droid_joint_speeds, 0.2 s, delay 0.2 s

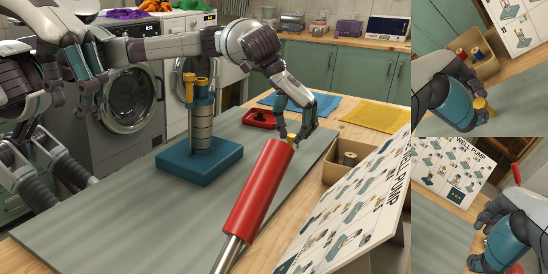R joints 152 79 -73 107 -98 100 -142, 627 -510 1199, 1 0 -100, 97 -25 1, 49, tips 21 23 153, 34 92 154, 9 93 155. L joints 135 23 -86 82 67 -75 53, 914 -36 986, 0 0 -100, -99 15 0, 17, tips 22 -40 153, 33 -78 154, 8 -77 154. Torso joints 271. Camera 988 -890 1374, -32 84 -44, 93 36 1

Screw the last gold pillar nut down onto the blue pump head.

[0.00, -0.01, 0.00, 0.00, 0.00, 0.00, 0.00, 0.58, 0.000, 0.000, 0.000, 0.000, 0.000, 0.000, 0.000, 0.000, 0.000, 0.04, -0.01, 0.05, -0.04, 0.04, -0.05, -0.05, 0.98, 0.000, 0.000, 0.000, -0.001, 0.005, -0.002, 0.000, 0.000, 0.000, 0.001]
